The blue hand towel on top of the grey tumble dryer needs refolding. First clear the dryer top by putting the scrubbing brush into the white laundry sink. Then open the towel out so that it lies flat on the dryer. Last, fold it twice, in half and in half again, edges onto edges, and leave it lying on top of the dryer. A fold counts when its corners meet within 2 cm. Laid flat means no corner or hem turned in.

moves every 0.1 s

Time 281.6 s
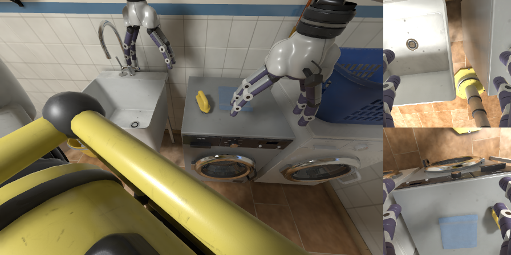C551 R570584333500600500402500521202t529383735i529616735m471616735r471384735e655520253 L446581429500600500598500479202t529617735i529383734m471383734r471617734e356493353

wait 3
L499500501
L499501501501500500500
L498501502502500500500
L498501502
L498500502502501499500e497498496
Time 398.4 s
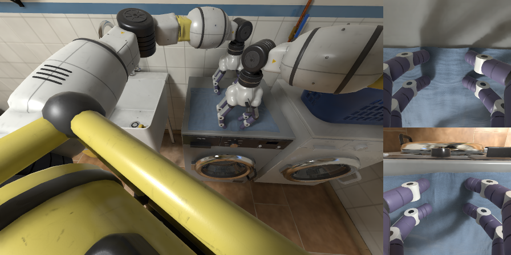C551 R558633363499600500400499503068t529454735i529547735m471546734r471454735e633528274 L561633436500600500600500496068t529546735i529453734m471451735r471546735e453541389

Rt500505500i500495500m500495500r500505500 Lt500495500i500505500m500505500r500495500
R500506499t500505500i500495500r500505500 Lt500495500r500495500
Rt500505500i500495500m500495500r500505500 Lt500495500i500505500m500505500r500495500
Rt500505500i500495500m500495500r500505500 Lt500495500i500505500m500505500r500495500
Rt500505500m500495500r500505500 Lt500495500i500505500m500505500r500495500
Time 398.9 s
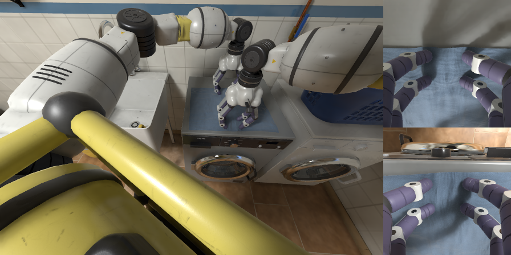C551 R558633362500600500400500503058t529460735i529543734m471540735r471461735e633528274 L561633436500600500600500496056t529540735i529458735m471454735r471539735e453541389

R500505500t500505500i500501500m500495500r500505500 Lt500495500i500505500m500501500r500495500
Rt500505500i500501500m500495500r500505500 Lt500495500i500505500r500495500
Rt500505500m500495500r500505500 Lt500495500i500505500r500494500
R500506500t500505500m500495500r500505500 L499506501t500495500i500505500r500494500
Rt500506500m500494500r500505500 Lt500494500i500505500r500494500
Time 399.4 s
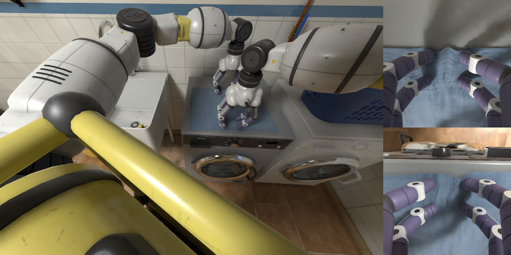C551 R558633363500600500400500503052t529465735i529543734m471537735r471467735e633528274 L561633436501600500600499496046t529534735i529463735m471453735r471533735e453541389

Rt501500500m500499500r500506500 Lt500494500i500506500r500494500
R500505499t500499500r500506500 Lt500494500r500494500
Rr500506500 Lt500494500i500506500r500493500
Rr500507499 Lt500494500i500506500r500493499
R500506500r500507499 Lt500494500i500506500r500493499
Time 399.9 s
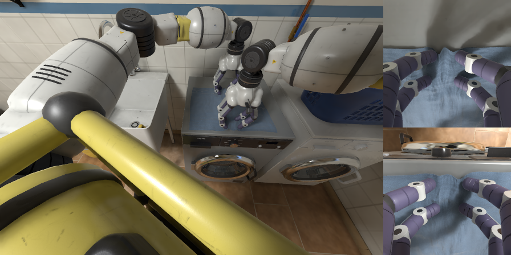C551 R558633362500600501400500503052t529466734i529543734m471538735r471472735e633528274 L561633436501600500600499496033t529527735i529468735m471453735r471527735e453541389

Rt500505499i500494499m500492498r500508497 Lt500494499i500506499r500493499
Rt500514495i500480495m500478493r500520492 Lt500499499i500506499r500493499
R500505500t500523492i500467490m500465488r500532486 L499506502i500506500
Rt501524491i500467489m500466487r500530486 Li500506500r500494500
R499502500t501517494i500477492m500478491r500521491 Lr500494500
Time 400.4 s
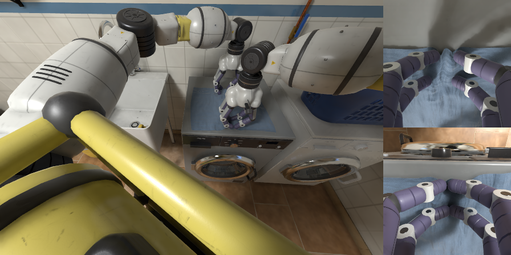C551 R558634362500600500400500503000t529489726i529511725m471514728r471494726e633528274 L561633436500600500600500496026t529525734i529473735m471454735r471522735e453540389

R499502500t500510498i500488497m500480493r500520493 Li500500499r500494500
R500500501t500488508i500514510m500509507r500489508 L500501501500500500500t500501500i500500499r500493499
Rt500490507i500513509m500507506r500491507 Lr500492499
Rt500493506i500509507m500505505r500494505 Lr500492499
R500503499t500498503i500500502m500500502r500500502 L500501500r500493499
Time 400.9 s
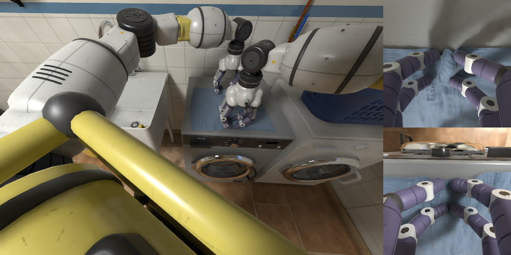C551 R558633362500600500400500503011t530484733i529520733m471518733r471489733e633528274 L561633436501600500600499497027t529526734i529473734m471454735r471516736e453541389

Rt500501502m500498501 L500501500t500501500r500493499
Rt500502501i500497501m500497501r500503501 Lr500493499
Rt500503501i500496501m500497501r500503501 Lr500493499
R500505500t500503501m500496501r500504501 Lr500493499
Rt500504500i500495500m500495500r500504500 Lt500499500i500502500m500503500r500495498
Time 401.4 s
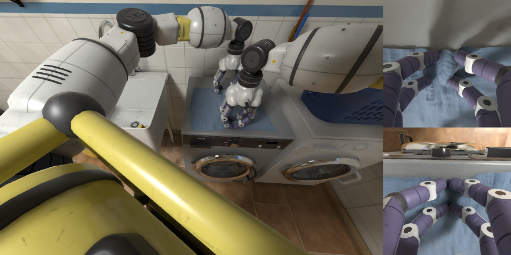C551 R558633362500600500400500503003t530488734i529516735m471515735r471492735e633528274 L561633436501600500600499497028t529527734i529473734m471454735r471510736e453540389

Rt500504500i500495500m500495500 Lt500489497i500516495m500518496r500482492
Rt500505500i500494499m500499499r500501499 Lt500480492i500529488m500531491r500470484
Rt500504500i500494499 L500502501t500476490i500534485m500537488r500465481
Rt500499500 L500503501t500482493i500525489m500527491r500475486
Ri500494500m500499500 Li500519492
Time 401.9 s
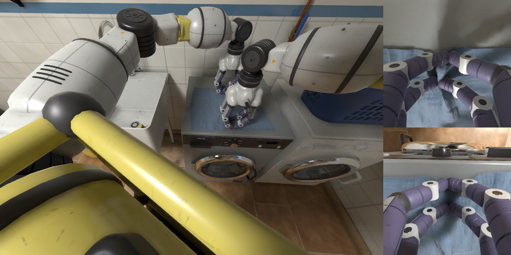C551 R558633362500600500400500503000t530491734i529512735m471515734r471492735e633528274 L561633436501600500600499497000t529512730i529493728m471470731r471494728e453541389

Rt500499500 Lt500485494m500526491
Rt500499500i500494499r500501500 Li500520491m500527491r500477487
Rt500507497i500489495m500490496r500510496 L500504500t500484493i500521490m500527490
Rt500516493i500476488m500477490r500523489
Rt500524488i500465480m500466482r500534481 L500503501m500528490
Rt500525488i500465480m500465482r500534481 Li500522490
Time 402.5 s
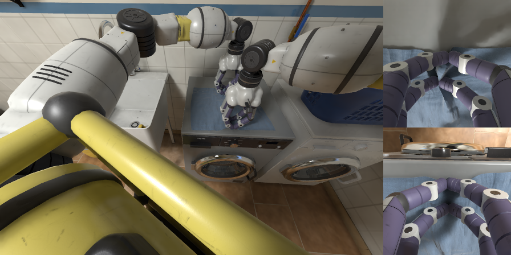C551 R558633362500600500400500503000t529490734i529509735m471513734r471494734e633528274 L561633436501600500600499496000t529512731i529493729m471471732r471495729e453541389

Rm500466482 Lt500483493
Rt500524488 Lr500476486
Li500522489m500528489
Lt500482492i500523489m500529489
R500503500
R500500500 Li500524488
R501495503
R501490506
R500491508
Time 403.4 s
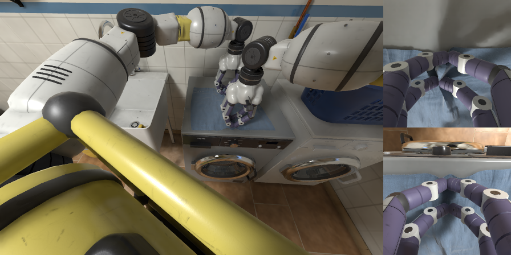C551 R558630364500600500400500503000t529491734i529509735m471513734r471494734e632527274 L561633436500600500600500496000t529511732i529492730m471471732r471495729e453541389

R500496508
R500500505
Rr500533481
R500500500501501500500
Rt500522488i500466480m500467482r500531481
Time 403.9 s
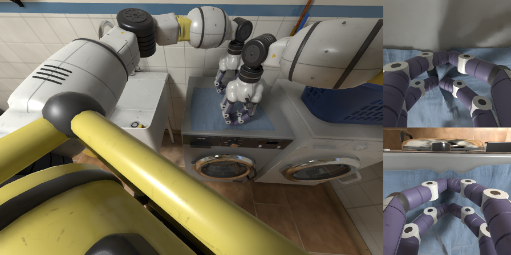C551 R558630365500600500400500504000t529491734i529509735m471513734r471494734e631527274 L561633436500600500600500496000t529511732i529492730m471471732r471495729e453541389

Rt500517492i500474486m500476488r500523487
Rt500502498i500493496m500495497r500504497
Rt500491501i500507500m500507500r500493500
Ri500507500
Ri500508501m500507499r500493500
Rt500498500m500507499r500494499
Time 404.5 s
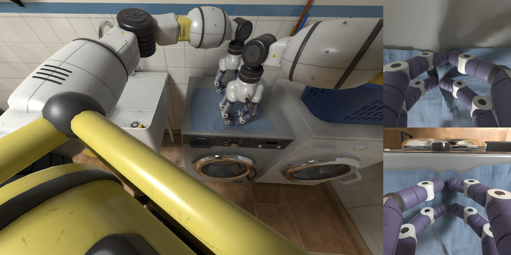C551 R558630365500600501400500504008t529482735i529516734m471519733r471487733e631527274 L561633436500600500600500496000t529511732i529492730m471471732r471495729e453541389

Ri500502500m500507500r500494499
Rm500509501r500494499
Rm500510501r500492500
Rm500510501r500491501
Rm500510501r500490501
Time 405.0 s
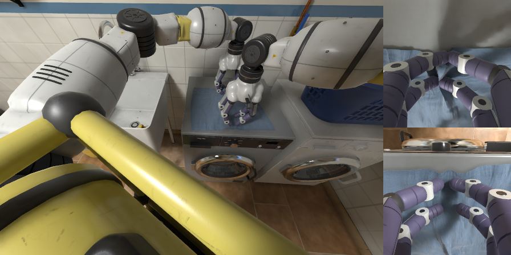C551 R558630365500600501400500504010t529482734i529518735m471532734r471477732e631527274 L561633436500600500600500496000t529511732i529492730m471471732r471495729e453541389

Rm500510501r500490501
Rm500510500r500490501
Rm500510500r500489501
Rm500509500r500489501
R499501501501500500500r500489501
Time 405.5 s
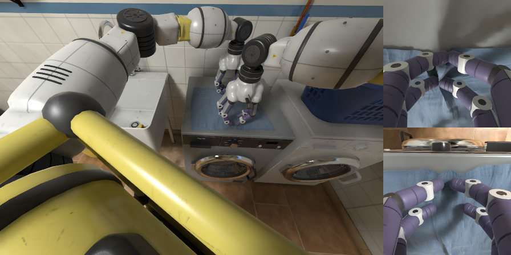C551 R558630365500600501400500504010t529482734i529518735m471546734r471462734e631527274 L561633436500600500600500496000t529511732i529492730m471471732r471495729e453541389

R499502500502500500500r500489500
R499502500504500499500r500492500
R498503500505500499500
R497503500505499500500
R498503500504499500500
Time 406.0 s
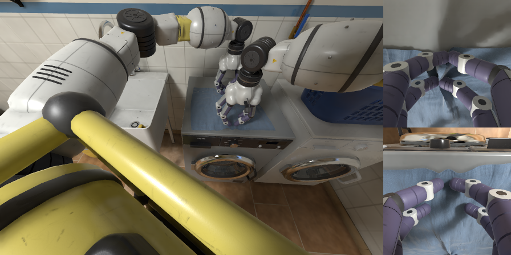C551 R557631366501600508400501503010t529482734i529518735m471549734r471451734e633525272 L561633436501600500600499496000t529511732i529492730m471471732r471495729e453541389

R500501500503500500500
hold
hold
hold
R500501500
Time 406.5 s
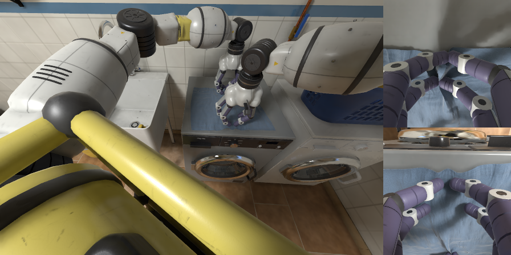C551 R557631366501599511400501503010t529482734i529518735m471549734r471451734e634525272 L561633436500600500600500496000t529511732i529492730m471471732r471495729e453541389

R500502500
R500503500
R500504500
R500504500
R500503500
R500504500
hold
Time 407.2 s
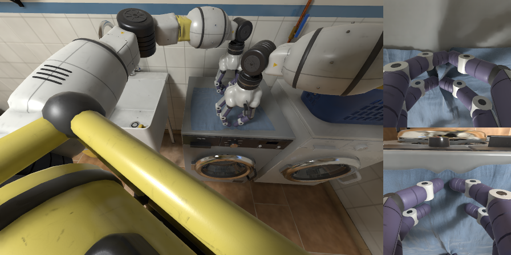C551 R557632366501599510400501503010t529482734i529517734m471549734r471451734e634525272 L561633436501600500600500496000t529511732i529492730m471471732r471495729e453541389

hold
L500496500
L500491499
L501485498
R500503500 L502480498t500482491
L502477498
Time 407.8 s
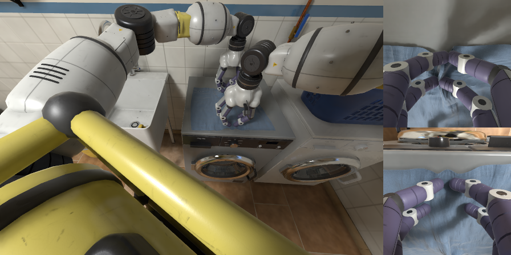C551 R557632366501600510400501503010t529482734i529517734m471549734r471451734e634525272 L562627436501600500600499497000t529511732i529492730m471471732r471495730e453538388

L502479497t500501503i500495505m500495502r500510505
L501487498i500496505
Lt500500502i500497504
Lt500495500i500502501
L500500500t500494500i500505500
